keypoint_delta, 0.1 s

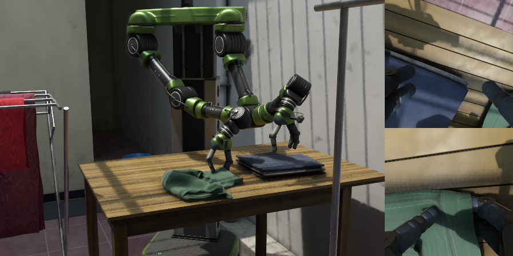R 98 508 1781, -14 99 -5, 93 15 33, 22, tips 0 -19 146, 12 21 146, -12 20 147. L 343 383 1656, 0 100 0, -82 0 -57, 76, tips 0 47 145, 12 -46 147, -12 -46 147. Base. Camera 1328, 0 18 98, 100 1 0

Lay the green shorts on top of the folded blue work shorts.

R498501499506501503487499496t500506500i500495500m500495500 L500500500496500497504500502t500500500i500500500m500500500 B500500500
